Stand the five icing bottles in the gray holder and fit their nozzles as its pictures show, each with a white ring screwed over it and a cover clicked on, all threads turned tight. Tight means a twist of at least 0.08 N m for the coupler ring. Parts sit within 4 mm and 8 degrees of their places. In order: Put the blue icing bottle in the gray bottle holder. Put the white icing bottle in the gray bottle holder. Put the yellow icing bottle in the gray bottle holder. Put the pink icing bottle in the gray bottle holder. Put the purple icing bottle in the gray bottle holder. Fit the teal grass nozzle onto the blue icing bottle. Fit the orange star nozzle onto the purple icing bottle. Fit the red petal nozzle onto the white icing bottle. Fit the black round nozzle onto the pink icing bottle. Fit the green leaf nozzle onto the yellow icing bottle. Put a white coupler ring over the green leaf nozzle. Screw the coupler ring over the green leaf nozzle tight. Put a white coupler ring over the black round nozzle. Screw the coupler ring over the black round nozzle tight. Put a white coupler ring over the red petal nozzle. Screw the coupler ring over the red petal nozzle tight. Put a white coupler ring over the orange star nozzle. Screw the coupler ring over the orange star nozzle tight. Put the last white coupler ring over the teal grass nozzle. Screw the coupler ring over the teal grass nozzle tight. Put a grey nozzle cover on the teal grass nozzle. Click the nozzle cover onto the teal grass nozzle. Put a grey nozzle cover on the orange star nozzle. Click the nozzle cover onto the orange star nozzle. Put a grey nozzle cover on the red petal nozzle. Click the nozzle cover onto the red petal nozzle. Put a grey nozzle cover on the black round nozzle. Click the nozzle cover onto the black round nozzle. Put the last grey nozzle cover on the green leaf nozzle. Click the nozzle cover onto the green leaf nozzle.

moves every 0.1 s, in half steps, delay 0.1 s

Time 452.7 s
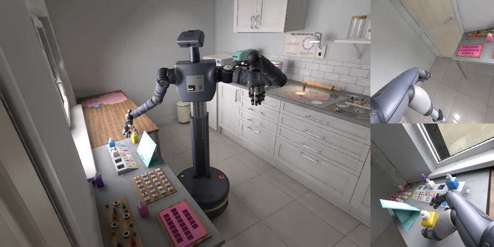C526 R378695622568538437432500427059t515510625i524584626m507584626r490540562l478539558e430643676 L582597510500600500512500599096t515512623i521394624m504394625r487393622l472396602e641592572

R494462506501500502500r500500502l500500501
R498474501509500511500r500500502l500500501
R505486497518500519500
R508490493523500523500
R508492493524500525500
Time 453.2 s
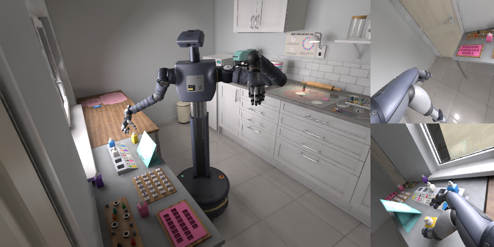C526 R377688623565547440432500427058t515510625i524584626m507584626r490540565l479539559e434638683 L582597510500600500512500599096t515512623i521394624m504394625r487393622l472396602e641592572

R506492494522500526500e529486522
R506492494521500524500e534496515
R508492493521500524500e530492515
R508492493524500525500e526482520
R508494493524500525500e521476520
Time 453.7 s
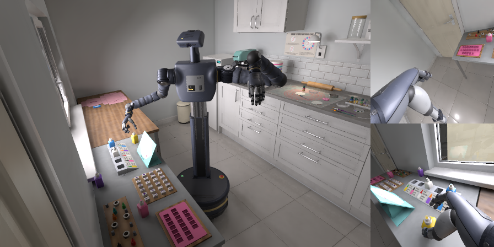C526 R379686621550573454432500427058t515510625i524584626m507584626r490540566l479539560e442634689 L582597510500600500512500599096t515512623i521394624m504394625r487393622l472396602e641592572

R508494493521500524500
R508494493521500524500
R508494493521500524500e522492510
R509494492524500525500e528508500
R508494490524500525500e525506499
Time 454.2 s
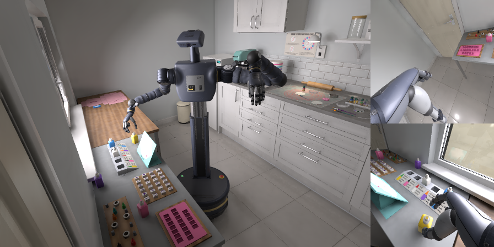C526 R380685620530591472432500427058t515510625i524584626m507584626r490540566l479539560e447629693 L582597510500600500511500599096t515512623i521394624m504394625r487393622l472396602e641592572

R507494491522500526500
R508496493521500524500
R508496493523500523500
R508496493523500523500
R504498495514500515500
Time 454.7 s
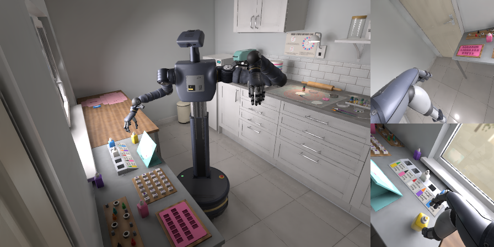C526 R381684619506600494432500427058t515510625i524584626m507584626r490540566l479539560e453630693 L582597510500600500512500599096t515512623i521394624m504394625r487393622l472396602e641592572

hold
hold
hold
hold
R500492500t500496500i500504500m500504500
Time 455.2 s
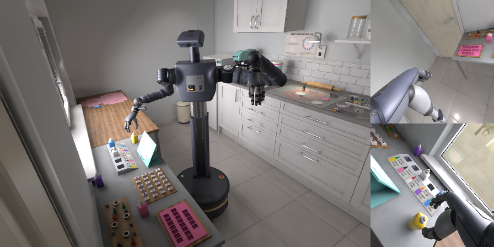C526 R382684618500600500432500427058t515510625i524584626m507584626r490540566l479539560e455632692 L582597510500600500512500599096t515512623i521394624m504394625r487393622l472396602e641592572

R500486500
R497496499
R497510499
R499512498
hold
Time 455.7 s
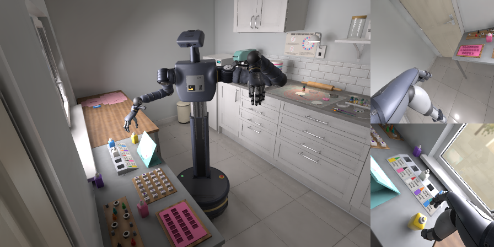C526 R381683618500600500432500427065t515507625i524587626m507587626r490540566l479539560e454632692 L582597510500600500512500599096t515512623i521394624m504394625r487393622l472396602e641592572

hold
hold
R501522502t500504500i500497500m500495500
R501544502
R501552502m500495500
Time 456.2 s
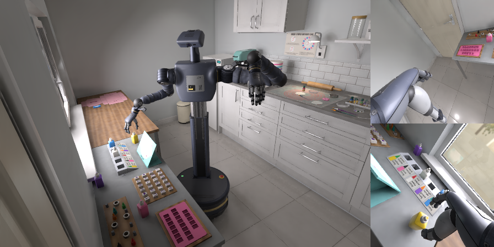C526 R381686618500600500432500427065t515507625i524587626m507587626r490540566l479539560e455633691 L582597510500600500512500599096t515512623i521394624m504394625r487393622l472396602e641592572

R501552502t500504500i500497500m500495500
R501548502i500496500m500494500
R500538500t500503500m500494500
R500526500t499503500i500496500m500494500
R500516500t499504500i500495500m500494500
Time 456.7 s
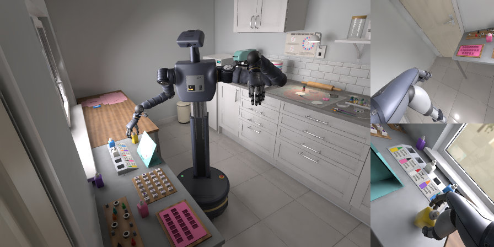C526 R382700618500600500432500427051t516513625i524581626m507577626r490540566l479539560e456637688 L582597510500600500512500599096t515512623i521394624m504394625r487393622l472396602e641592572

R500508500i500495500m500494500
Rt500504500i500494500m500494500
Rt500505500i500493500m500499500
Rt500500499i500493499
Ri500493499
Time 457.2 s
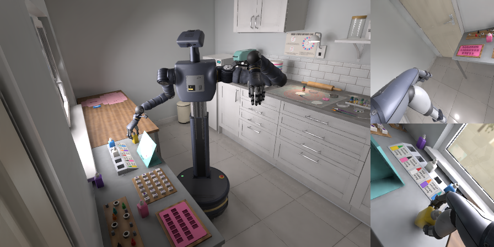C526 R382701618500600500432500427041t515516625i524573626m507571626r490540566l479539560e456638688 L582597510500600500512500599096t515512623i521394624m504394625r487393622l472396602e641592572

R498496501t500503499i499498499m500497499
R500482500t501510499i499497499m500495498r500500499l500500499
R501464497t501516498i499495499m499493498r500500497l500500497
R500452484500502500500t502518498i499493499m499493498l501500497
R497448464502506499500r500500497
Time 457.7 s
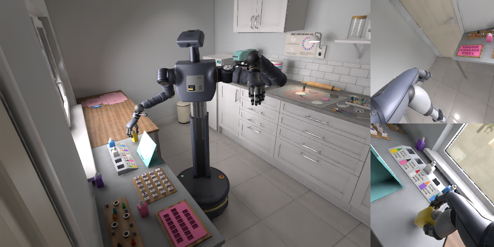C526 R382696618500600500432500427037t515518624i524570625m506570625r490540564l478539558e456636689 L582597510500600500512500599096t515512623i521394624m504394625r487393622l472396602e641592572

R495460433500508500500t501515497m500492497r500500497l501501498
R495476405500510500500i499492498l501500498
R495486394500510500500r500500497l500500498e450562432
R496490391500510500500m500492498r500501497l500500498e431542438
R496492391500510500500e430540430
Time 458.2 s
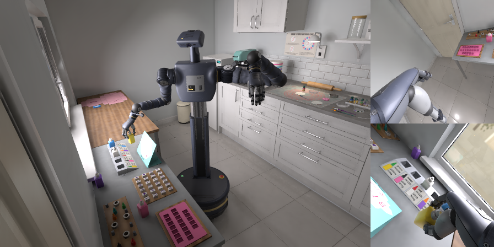C526 R381688595500600500426500433037t515518624i523570625m506570625r490540560l479539555e448648677 L582597510500600500512500599096t515512623i521394624m504394625r487393622l472396602e641592572

R494492392500512500500r500501498l500501498e447546410
R496490391500512500500
R498490390500510500500
R496492391500510500500t500515498i500493499r499501499l500501499
R496492391500510500500
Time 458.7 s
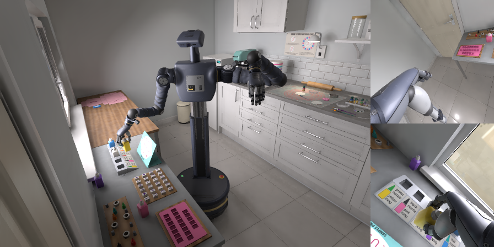C526 R379686565500600500419500441037t515518624i523570625m507570625r490541557l479541552e433659652 L582597510500600500512500599096t515512623i521394624m504394625r487393622l472396602e641592572

R496490391498510501500
R495492394498510501500r500501499l500501499
R496496398500510500500
R497500409500510500500
R499510436498508501500
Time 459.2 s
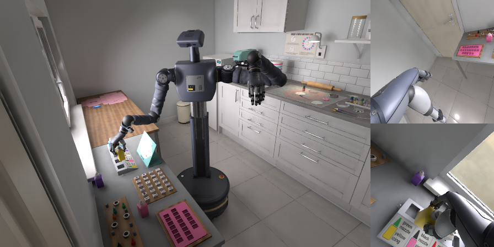C526 R378685536500600501414501450037t514518625i524570626m507570625r490542556l478542551e427662622 L582597510500600500511500599096t515512623i521394624m504394625r487393622l472396602e641592572

R500516465498506501500
R501512486
hold
hold
hold
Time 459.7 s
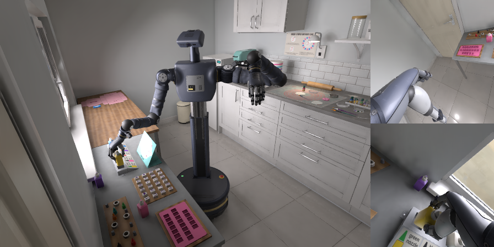C526 R378688528500600500412500453037t514518625i524570626m507570626r490542556l478542551e428662612 L582597510500600500512500599096t515512623i521394624m504394625r487393622l472396602e641592572

R498510501
R497520502500502500500
R498524504
R501520502
R500520500
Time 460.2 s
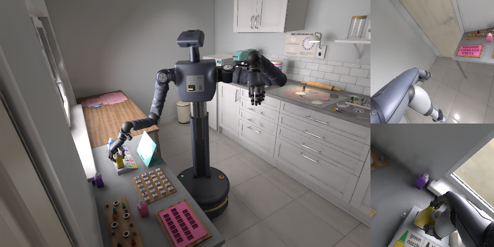C526 R377692529500600500411500454037t514518625i524570626m507570626r490542556l478542551e429662613 L582597510500600500512500599096t515512623i521394624m504394625r487393622l472396602e641592572

R500522500
R500524500
R500524500
R500520500
R501518502
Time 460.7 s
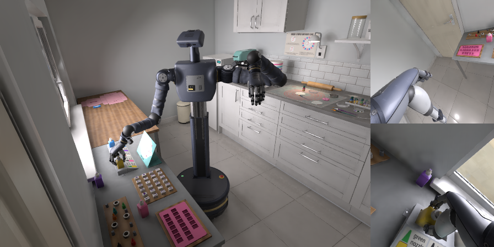C526 R377699528500600500411500454037t514518625i524570626m507570626r490542556l478542551e430663614 L582597510500600500512500599096t515512623i521394624m504394625r487393622l472396602e641592572

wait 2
Rt502516497r500501500
hold
Rt501512498i499495499m499494498
Rt500504500i500498500m500498500
R498500501500502500500t500499500i500501500m500501500r500499500
Rt500498500i500502500m500502500
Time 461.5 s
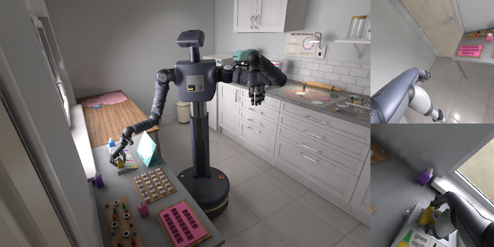C526 R377700528500600500411500454037t515518625i524570626m506570625r490543556l478542551e431663614 L582597510500600500512500599096t515512623i521394624m504394625r487393622l472396602e641592572

R500498500500500500500t500497500i500503500m500503500
R500490500500498500500t500496500i500504500m500504500
R500482500t500490500i500513500m500513500r500499504l501498502
R500472500500490500500t500490500i500514500m500514500l500499503e482496508
R500462500500482500500t500494500r500499507l500499504e471492515
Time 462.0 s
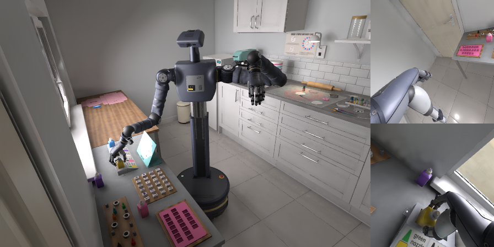C526 R377699529500600500411500454046t515514625i524574626m507575626r490542556l478542551e430663614 L582597510500600500512500599096t515512623i521394624m504394625r487393622l472396602e641592572

R500452500500472500500r500499505l500499503
R500446500500466500500r500499504l501497504
R503448501500464500500r500500502l501498503
R509452499500462500500r500500502l501500504
R522460498499462498500l500500502
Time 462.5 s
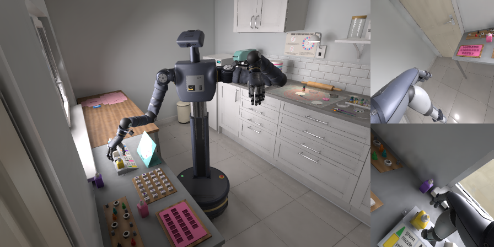C526 R378685529499600500427499432066t515506625i524587626m507587626r490540564l479538557e421660618 L582597510500600500512500599096t515512623i521394624m504394625r487393622l472396602e641592572

R537468499499464498500l500500501
R550474498500464500500r500500501
R560478499502462499500
R563482500502462499500
R564486499499462498500
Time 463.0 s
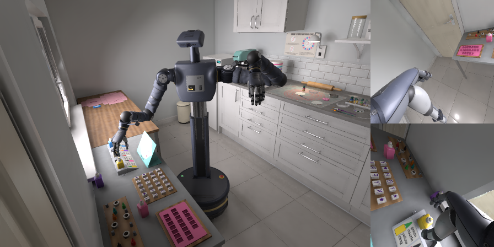C526 R389676528499600500456500410066t515506625i524587626m507587626r490540566l479539559e415657623 L582597510500600500512500599096t515512623i521394624m504394625r487393622l472396602e641592572

R563486497499464498500
R563486497500464500500
R563486497500462500500
R566486498501462497500
R564486499501464497500
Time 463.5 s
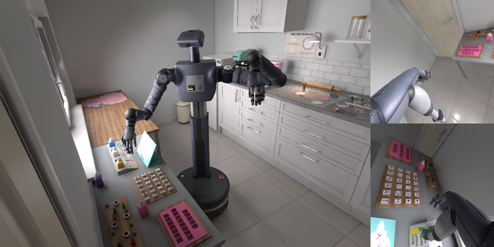C526 R407673528499600500491500400066t515506625i524587626m507587626r490540566l479539559e413655625 L582597510500600500512500599096t515512623i521394624m504394625r487393622l472396602e641592572

R563486497500464500500
R563488497500462500500
R564490499499462498500
R566490498499464498500
R566492498502464499500e503500473
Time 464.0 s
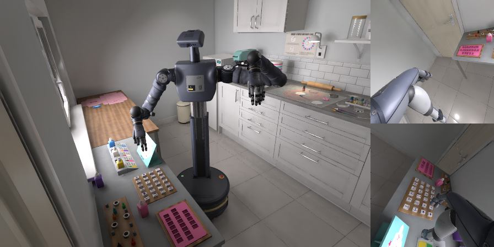C526 R425669527499600500527500404066t515506625i524587626m507587626r490540566l479539559e410654622 L582597510500600500512500599096t515512623i521394624m504394625r487393622l472396602e641592572

R564492499502464499500e506502471
R566494498499462498500
R566496498499462498500
R563496497500464500500
R563496497500464500500
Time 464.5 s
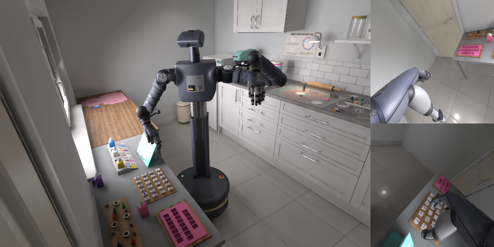C526 R444667527500600500559500419066t515506625i524587626m507587626r490540566l479539559e411653614 L582597510500600500512500599096t515512623i521394624m504394625r487393622l472396602e641592572

R566498498502462499500
R567498500502462499500
R566498498499464498500
R562500498499464498500e526504461
R557502499500464500500
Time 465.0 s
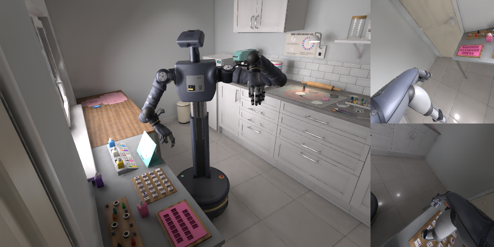C526 R462667526500600500584500445066t515506625i524587626m507587626r490540566l479539559e414653602 L582597510500600500511500599096t515512623i521394624m504394625r487393622l472396602e641592572

R547508498500464500500
R537510499499464498500
R522512501499470498500
R510514501500480500500
R503508501502490499500
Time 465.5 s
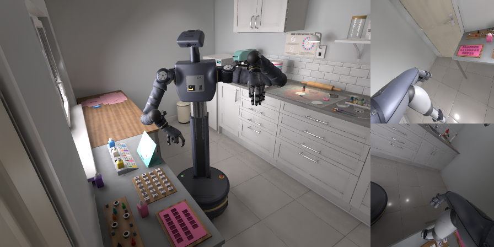C526 R474669526500600500597500476066t515506625i524587626m507587626r490540566l479539559e419652594 L582597510500600500512500599096t515512623i521394624m504394625r487393622l472396602e641592572

R500502500
R500500500500500500500
hold
hold
B504500502
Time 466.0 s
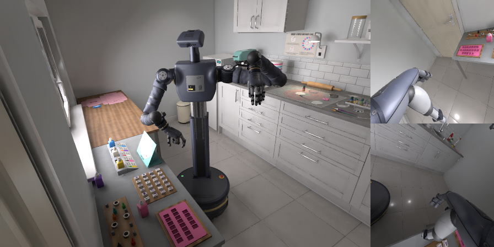C526 R474670526500600500598500481066t515506625i524587626m507587626r490540566l479539559e419652593 L582597510500600500512500599096t515512623i521394624m504394625r487393622l472396602e641592572

B511500505
B519500509
B526500512
B533500516
B540501519
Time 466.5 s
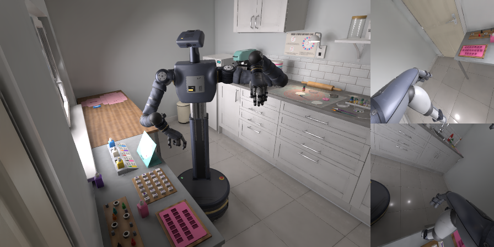C526 R476670518500600500598500483066t515506625i524587626m507587626r490540566l479539559e419652583 L584597504500600500509500600096t515512623i521394624m504394625r487393622l472396602e642592567

B546501522
R501500497 B551501523
B556501525
L501502497 B561502528
B565502530
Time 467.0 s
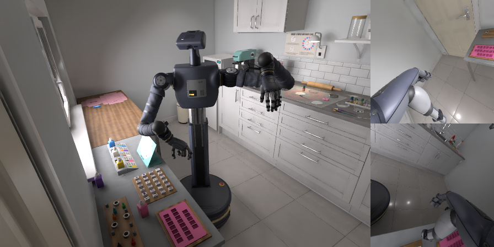C526 R484670489500600500600500491066t515506625i524587626m507587626r490540566l479539559e422652549 L593597484500600500501500600096t515512623i521394624m504394625r487393622l472396602e645592552

B567502530
B568502530
R502500499 B569502531
B570502531
B570502531
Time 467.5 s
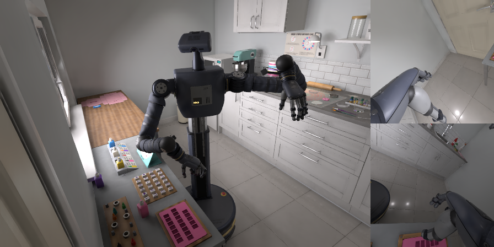C526 R500670448500600500600500503066t515506625i524587626m507587626r490540566l479539559e431652501 L608597457500600500489500599096t515512623i521394624m504394625r487393622l472396602e652592531

L502500499 B568502531
B565502529
B561502528
B558502526
B553502523
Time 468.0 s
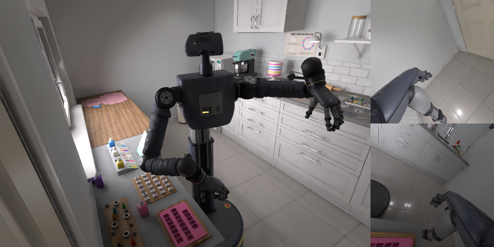C526 R520670410500600500599500515066t515506625i524587626m507587626r490540566l479539559e446652455 L627597432500600500477500597096t515512623i521394624m504394625r487393622l472396602e661592511

B548501520
B542501517
R496498503 L496498503 B535501516
B528501513
B521501508
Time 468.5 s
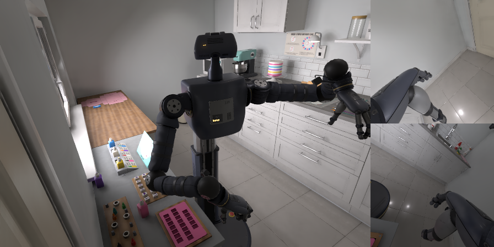C526 R536670386500600500597500523066t515506625i524587626m507587626r490540566l479539559e458652424 L641597416500600500469500595096t515512623i521394624m504394625r487393622l472396602e669592498

B514500505
hold
hold
hold
hold
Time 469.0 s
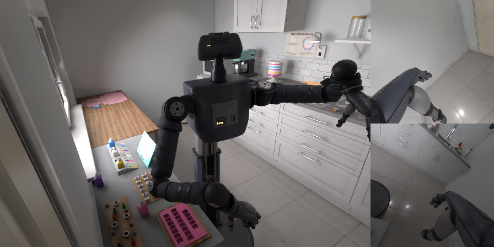C526 R540670380500600500597500524066t515506625i524587626m507587626r490540566l479539559e462652417 L644597412500600500468500595096t515512623i521394624m504394625r487393622l472396602e671592494

hold
hold
hold
hold
hold
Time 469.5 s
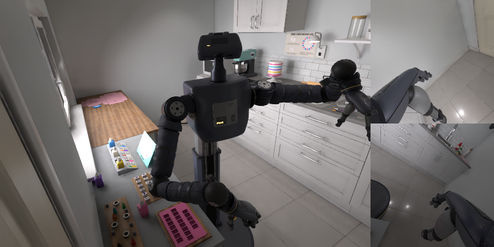C526 R540670380500600500597500525066t515506625i524587626m507587626r490540566l479539559e462652417 L644597412500600500467500595096t515512623i521394624m504394625r487393622l472396602e671592495

hold
hold
B500500496
B500500489
B500500479
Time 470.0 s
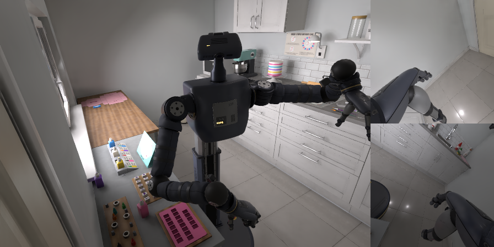C526 R540670380500600500597500524066t515506625i524587626m507587626r490540566l479539559e461652417 L644597412500600500468500595096t515512623i521394624m504394625r487393622l472396602e671592494

B500500470
B500500462
R496500499 L497500496 B500500454
B500500447
B500500441
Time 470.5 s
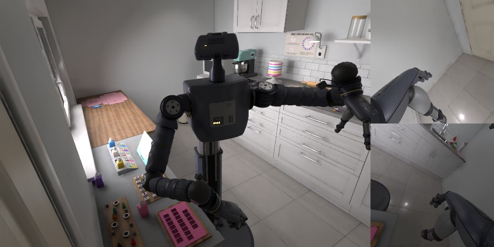C526 R525670380500600500599500512066t515506625i524587626m507587626r490540566l479539559e452652426 L633597399500600500480500598096t515512623i521394624m504394625r487393622l472396602e669592477

B500500435
L496498501 B500500430
B500500426
R498500501 B500500424
L500500500 B500500421
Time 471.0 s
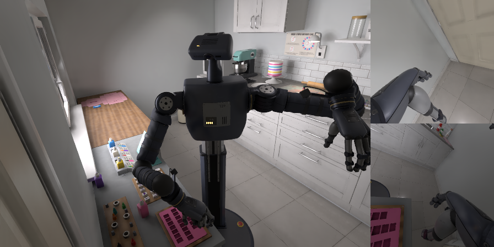C526 R499670384500600500599500489066t515506625i524587626m507587626r490540566l479539559e437652448 L608597378500600500502500600096t515512623i521394624m504394625r487393622l472396602e660592441

L500500500 B500500420
B500500420
B500500422
B501500424
B501500428
